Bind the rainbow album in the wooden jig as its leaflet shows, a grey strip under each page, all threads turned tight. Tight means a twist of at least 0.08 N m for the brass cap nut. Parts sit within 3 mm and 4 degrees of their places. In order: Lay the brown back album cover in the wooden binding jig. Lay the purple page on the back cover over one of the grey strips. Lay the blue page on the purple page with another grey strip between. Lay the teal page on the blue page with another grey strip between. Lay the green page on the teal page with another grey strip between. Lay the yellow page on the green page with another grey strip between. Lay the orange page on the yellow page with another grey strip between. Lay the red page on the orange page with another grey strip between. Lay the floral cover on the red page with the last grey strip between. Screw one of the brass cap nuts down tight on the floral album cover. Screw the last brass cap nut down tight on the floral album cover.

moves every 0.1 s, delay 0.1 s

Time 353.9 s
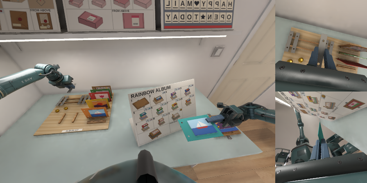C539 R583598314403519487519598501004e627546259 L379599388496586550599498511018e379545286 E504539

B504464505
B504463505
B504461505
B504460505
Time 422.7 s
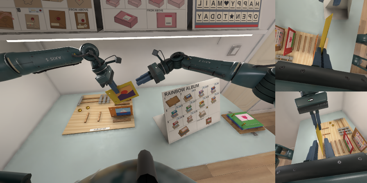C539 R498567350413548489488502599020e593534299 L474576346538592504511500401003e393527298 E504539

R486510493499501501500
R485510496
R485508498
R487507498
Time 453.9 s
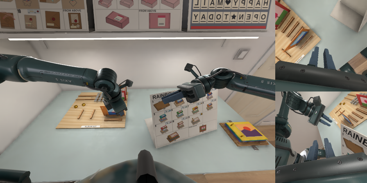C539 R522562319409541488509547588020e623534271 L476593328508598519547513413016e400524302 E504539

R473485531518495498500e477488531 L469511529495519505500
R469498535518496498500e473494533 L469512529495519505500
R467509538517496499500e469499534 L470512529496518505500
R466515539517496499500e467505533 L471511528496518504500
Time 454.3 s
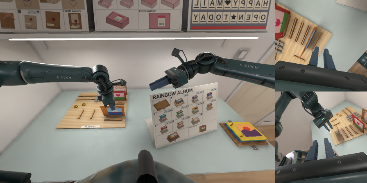C539 R509560334411546493503522597020e611531285 L463598341504599510521509403016e396528300 E504539

R467517537517496499500e467509530 L473510525496517504500
R473515530514497499500 L479507519497512503500
R482511522510498499500 L487505513499508502500
R491506512 L494502506500504501500
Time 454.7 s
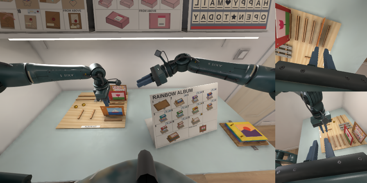C539 R498566347413548497498502600020e599534296 L454602349501600505502505400016e396530300 E504539

R497502504 L499500502500502501500
hold
hold
hold
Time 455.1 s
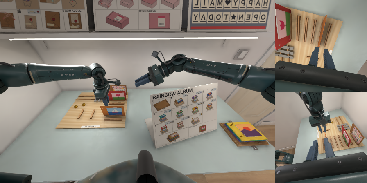C539 R497566348413548498498501600020e598535296 L453602350500600505500505400016e397530301 E504539

hold
R500500500501500500500 L501503501501499500500
L501508502
R500500500500500500500 L502514502502500500500
L502518504503500500500
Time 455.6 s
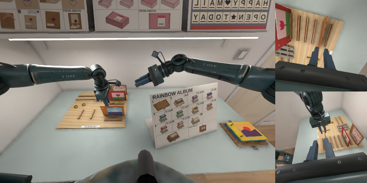C539 R497566348413548498498501600020e598535296 L454605351500600507501507400016e397532301 E504539

L502521503
L501521503
L500520502e505506504
L499518501
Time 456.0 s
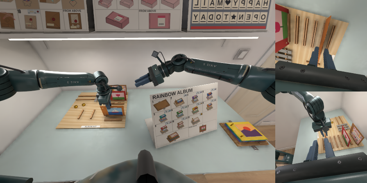C539 R497566348413549498498501600020e598535296 L454614352500600508501508400016e399535303 E504539

L500511501
hold
hold
L500500500500500500484
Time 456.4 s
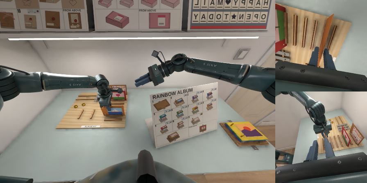C539 R497566348413548498498501600020e598535296 L454617352500600508501508400016e399536303 E504539

hold
hold
hold
hold
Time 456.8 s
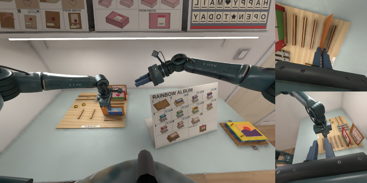C539 R497566348413548498498501600020e598535296 L454617352500600508501508400003e399536303 E504539

hold
R494500502 L500497501
R487501503 L500492501
R478501504 L501481501501500497500
R475500504 L502471500500500495500
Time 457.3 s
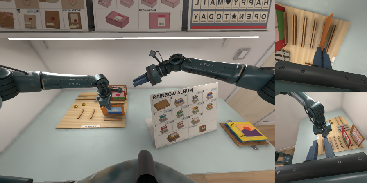C539 R493566349413549498498501600020e596535297 L454615352500600507501507400003e399535303 E504539

R479500504 L505461497499500490500
R487501503 L507451495497501485500
R494500501 L508445493496501482500
L508445493496501482500
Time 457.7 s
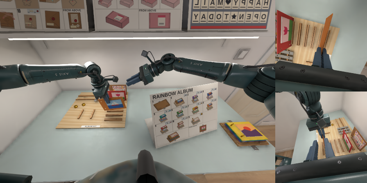C539 R486567350413549498498501600020e589535301 L456596351517598506501505400003e393531298 E504539

L507453494496501485500e489491488
L506463496497500488500
L504477498498500492500
L501489499
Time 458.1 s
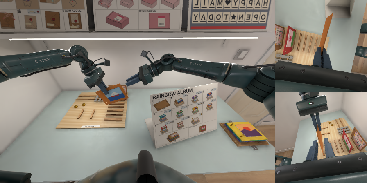C539 R486567350413548498498501600020e589535301 L459577348538593501501500400003e387528292 E504539

L500497500
R500500500
hold
L500501500500500499500
hold
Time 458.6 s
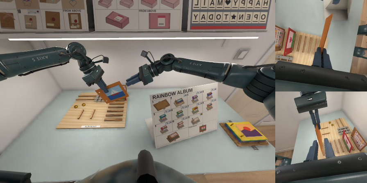C539 R486567350413548498498501600020e589535301 L459577348539592500501500400003e387528292 E504539

L500500500500500500500
hold
R498501498
R495503496499499500500
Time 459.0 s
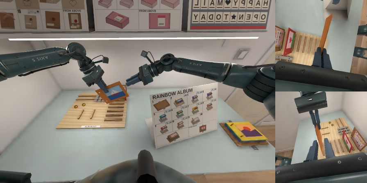C539 R486567350413548498498501600020e589535301 L459577348539592500501500400003e387528292 E504539

R490506493
R486507492498500500500
R484508493
R483509497
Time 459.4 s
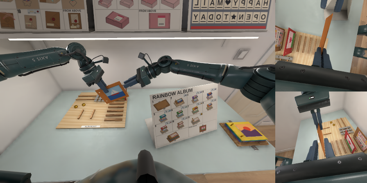C539 R482569348413548497498503600020e587536302 L459577348539592500501500400003e387528292 E504539

R485509499
R487508500
R492505500
hold
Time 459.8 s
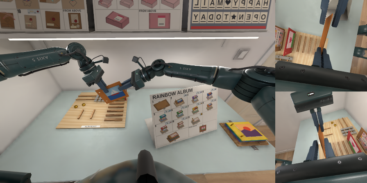C539 R475573347413548496498503600020e582538304 L459577348539592500501500400003e387528292 E504539

hold
R500499500500500500480
hold
R500500500
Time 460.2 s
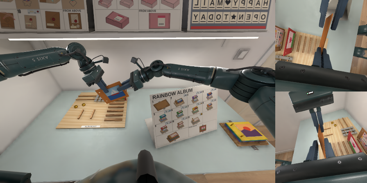C539 R474573347413548496498503600013e582537304 L459577348539592500501500400003e387528292 E504539

hold
hold
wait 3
L500500500500500500518
hold
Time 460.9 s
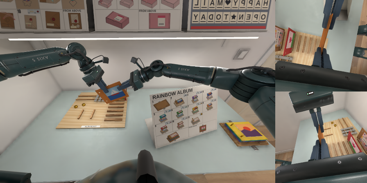C539 R474573347413548497498503600004e582538304 L459577348539592500501500400003e387528292 E504539

hold
hold
hold
hold
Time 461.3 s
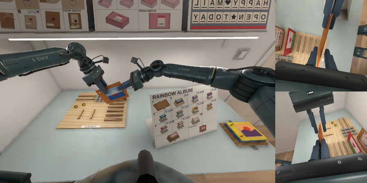C539 R474573347413549496498503600004e582538304 L459577348539592500501500400021e387528292 E504539

L499497500
L496491500
L492485501500499500500
L487481502501497500500
R504497498499500500500 L482488504501493499500
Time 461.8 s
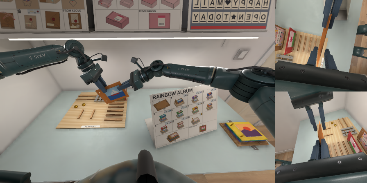C539 R474573347413548496498503600004e582537304 L457572348539592501502500400021e386527290 E504539

R511492494496501500500e510492496 L477502507501489499500
R521484488492502501500e522487490 L474515510501485499500
R532477481488503501500 L472522511501481499500
R540471475485502502500 L470525513501480500500
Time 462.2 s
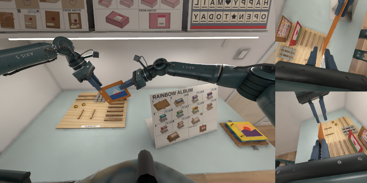C539 R481568344412548496502511599005e591532300 L447573351540591509520501402022e381530284 E504539

R543470475484503502500 L472525514501480500500
R543474476484503502500 L475526517501480499500e493506491
R543480476484503502500 L478526519501480499500e496505495
R544487476484504501500 L481526522502480500500e500505501
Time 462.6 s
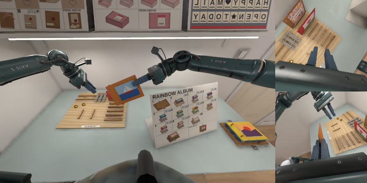C539 R496557335411544491505530595004e603529292 L436583357537591520544502410021e378533281 E504539

R545495475484504501500 L484527525502480500500
R545502475485503502500 L486527527501480499500
R544510476485503502500 L486527528501480499500
R542518478484504501500e525510465 L487527529502480499500
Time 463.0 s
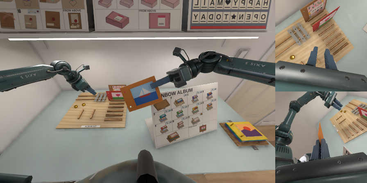C539 R515554324409539487509551586004e618530278 L429595367531590531568502427021e379535283 E504539

R540525479484504501500e522511465 L487527529502481500500
R537531480485504501500e518514468 L486527528502481500500
R534537481484504501500e513516474 L486527528501480499500
R532541483484504501500e511513476 L486527528501480499500
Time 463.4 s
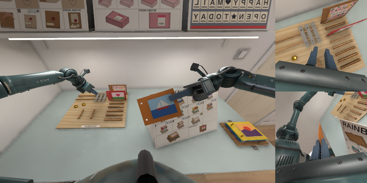C539 R534566314407533484514571569004e628537261 L422607381520589542588502452021e385540291 E504539

R532543483484504502500 L486527528502480499500
R532542484485504502500 L487527527502480500500
R530541484485504501500 L487527527501480500500
R526535486487503501500 L488524525501482500500
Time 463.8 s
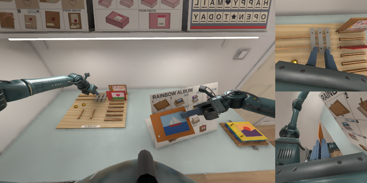C539 R547584307405527483515585550004e631543253 L417619393509587548598501480021e394546300 E504539

R520527489490502501500 L489520521502484499500
R512517493494501500500 L492514515501489500500
R505508497 L496508509501494500500
R501502499499500500500 L499504504501497500500
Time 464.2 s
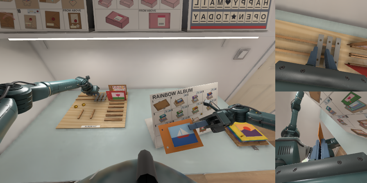C539 R555594302404524483516591538004e632545251 L413626400500587550600500499021e402551304 E504539

R500500500
hold
hold
L499502500
L499505500
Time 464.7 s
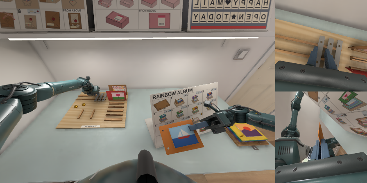C539 R555594302404523483515591538004e632545251 L412627401499586550600500501021e402551304 E504539

L499508499
L499510499
L499511499
L500509500
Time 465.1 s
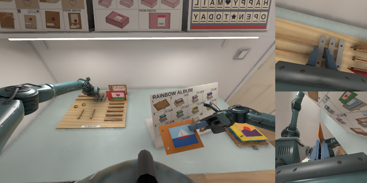C539 R555594302404523483515591538004e632545251 L412630401499586550600500501021e403553305 E504539

L500505500
L500502500
hold
L500500500500500500487
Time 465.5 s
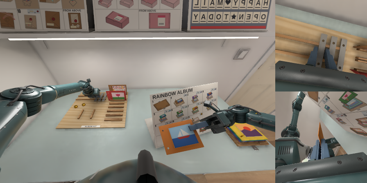C539 R555594302404523483515591538004e632545251 L412633401499586550600500501021e404555305 E504539

hold
hold
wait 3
L500497500
L500493500
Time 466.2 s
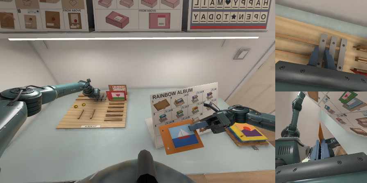C539 R555594302404523483515591538004e632545251 L412633401499586550600500501018e404554305 E504539

L499485500
L499476500
L500463500
L500453500499500500500
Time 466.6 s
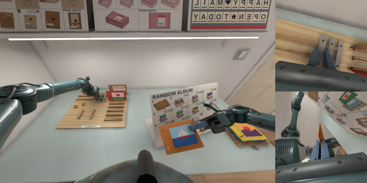C539 R555594302404523483515591538004e632545251 L412627401499586551600500501018e402551304 E504539

L501448500e490471495
L501450500e493473496
L500462500e495481496
L500474501e498489498
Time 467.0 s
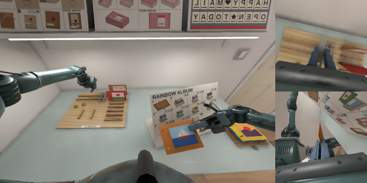C539 R555594302404523483515591538004e632545251 L412604401499587550600500501018e397538301 E504539

L500487501e500494500
R500500500500501500500
hold
hold
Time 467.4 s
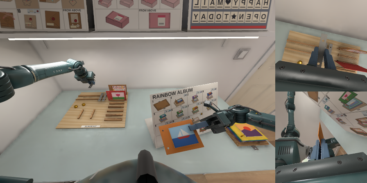C539 R555594302404523483516591538004e632545250 L412599401499587550600500502018e397536301 E504539

hold
B500499500
B500497500
B500494500
B500491500
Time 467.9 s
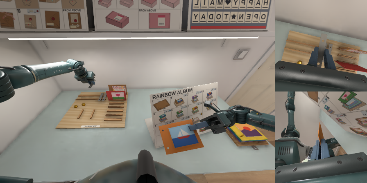C539 R555594302404523484516591538004e632545250 L412599401499587550600500501018e397536301 E504539

B501488500
B501485500
L501500500 B501483500
B501480500
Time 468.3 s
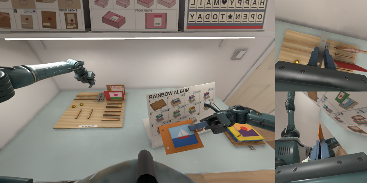C539 R555594302404523484516591538004e633545250 L412599401499587550600500501018e398536301 E504539

B501477500
B501474500
B501472500
B501470501
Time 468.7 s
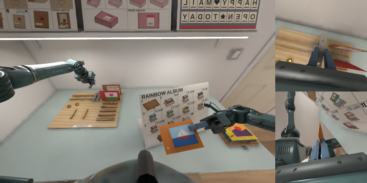C539 R555594302404523484516591538004e633545250 L412599401499587550600500501018e398536301 E504539

B501468501
B501467500
B502465500
B502463500
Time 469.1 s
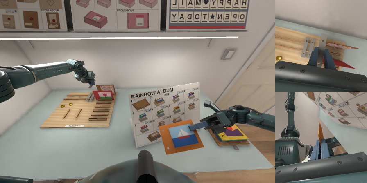C539 R555594302404523484516591538004e632545250 L412599401499587550600500501018e397536301 E504539

B502462500
B501461500
B501461500
B502460500
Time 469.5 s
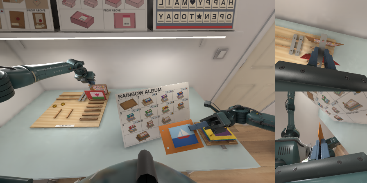C539 R555594302404523484516591538004e634545250 L412599401499587550600500501018e399536301 E504539

B502460500
B502459501
B502460501
B502460500
